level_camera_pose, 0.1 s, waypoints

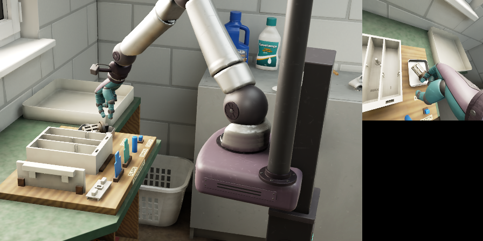R -225 677 1642, 11 98 -18, -67 20 71, 14, tips 15 27 124, 15 67 125, 6 44 74, -10 40 67, -22 39 59. Base. Camera 819, 2 39 92, 100 -4 0
R444669661511598482433520571014t500500500i500500500m500500500r500500500l500500500 B500500500

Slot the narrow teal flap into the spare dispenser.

R451669650496593463420519557013r500500499 B499500500
